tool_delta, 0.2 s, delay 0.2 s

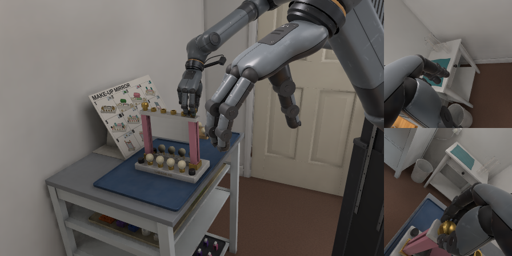R -7 314 914, 0 100 1, -41 1 -91, 16, tips 17 31 123, 25 63 124, 6 64 124, -13 41 59. L 80 147 354, 0 100 0, 96 0 28, 96, tips 17 13 122, 29 -106 123, 6 -107 125, -18 -107 121. Camera 1346, -2 38 92, 100 4 0

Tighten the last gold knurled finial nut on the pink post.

R500502499499500566485t503513496i500494498m500492497r500501498 L500499500500500500500
